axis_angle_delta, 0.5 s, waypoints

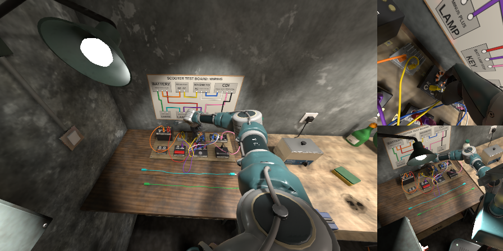R 568 -498 79, -32 -9 -94, 72 -66 -19, 7, tips 14 31 124, 15 63 125, 7 44 74, -10 40 66, -22 39 60. Base. Camera 119 -59 718, 58 -47 -66, -63 -77 0

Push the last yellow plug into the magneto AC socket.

position: -0.3 -0.1 -1.1; rotation: 0.12 0.61 -0.78 2.2; gripper: 0.6; thumb: 0.0 0.0 0.0; index: 0.0 0.0 0.0; middle: 0.0 0.0 -0.1; ring: 0.0 0.0 0.0; little: 0.1 0.0 0.0
base: 0.0 0.0 0.0
